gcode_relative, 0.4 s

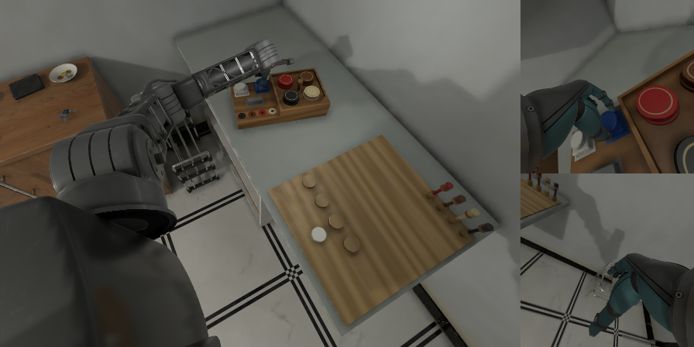R 368 -466 929, 0 0 -100, 100 0 0, 96, tips 15 -12 123, 21 106 124, 4 106 125, -13 107 122. L 417 752 833, 1 0 -100, -8 -100 -1, 18, tips 2 -22 126, 30 -65 125, 6 -45 69, -10 -42 62. Base. Head 72 64. Camera 180 59 1501, 14 42 -90, 95 -31 0

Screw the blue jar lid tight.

T2 G91 G1 X0.2 Y0.0 Z-0.3 A-0.1 B0.0 C-0.2 S19.0
T2 M100 (thumb) -9.1 21.9 1.7
T2 M100 (index) 7.9 -20.2 4.3
